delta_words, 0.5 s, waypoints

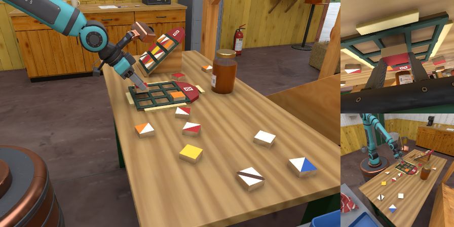R -105 347 833, 59 79 19, -30 0 95, 43. Camera 404, 0 49 87, 100 0 0

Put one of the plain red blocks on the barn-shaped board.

R down 25 near 1 close 10
